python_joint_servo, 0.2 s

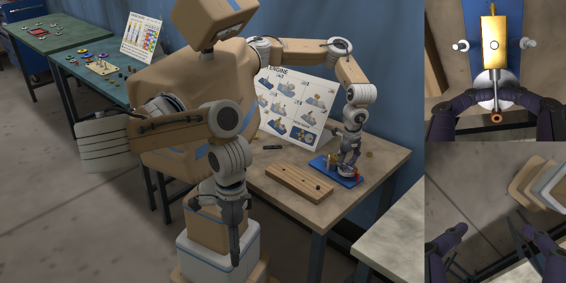R joints 139 55 -122 125 -84 27 29, 305 -359 1157, 0 0 -100, -57 82 0, 80, tips 0 -49 146, 0 48 147. L joints 83 46 -107 96 -69 -8 29, 373 340 914, 0 1 -100, 36 93 1, 2, tips 0 10 130, 0 -8 130. Torso joints 618. Base. Camera 610 -826 1794, -49 68 -55, 83 55 -7
right.servo_j([2.434, 0.964, -2.126, 2.183, -1.461, 0.478, 0.500])
right.gripper.move(0.080)
right.move_thumb(0.000, -0.049, 0.146)
right.move_index(0.000, 0.048, 0.147)
left.servo_j([1.457, 0.797, -1.875, 1.671, -1.196, -0.133, 0.501])
left.gripper.move(0.002)
left.move_thumb(0.000, 0.010, 0.130)
left.move_index(0.000, -0.008, 0.130)
torso.move(0.618)
base.move(0.000, 0.000, 0.000)

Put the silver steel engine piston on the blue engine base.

right.gripper.move(0.081)
left.servo_j([1.455, 0.814, -1.875, 1.698, -1.197, -0.142, 0.509])
left.gripper.move(0.000)
left.move_thumb(0.000, 0.008, 0.128)
left.move_index(0.000, -0.004, 0.128)
